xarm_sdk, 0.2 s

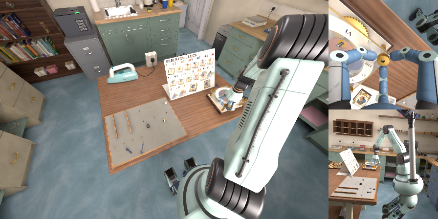R 281 -385 82, -1 0 -100, -12 99 0, 29, tips 0 -22 132, 19 11 132, -19 11 132. Base. Head -24 55. Camera 41 181 679, 52 -23 -82, -41 -91 0
arm.set_servo_cartesian([280.8, -385.1, 82.3, 180.0, -0.4, -173.3])
arm.set_gripper_position(171)
arm.move_thumb(0.0, -22.5, 132.2)
arm.move_index(19.3, 11.3, 132.2)
arm.move_middle(-18.9, 11.3, 132.2)
base.move(0.0, 0.0, 0.0)
head.move(-24.1, 55.0)

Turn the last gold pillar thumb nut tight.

arm.set_servo_cartesian([280.8, -385.0, 82.5, 180.1, -0.4, -162.6])
arm.move_thumb(0.0, -22.4, 132.1)
arm.move_index(19.4, 11.4, 132.2)
arm.move_middle(-19.0, 11.3, 132.1)
head.move(-23.9, 54.9)
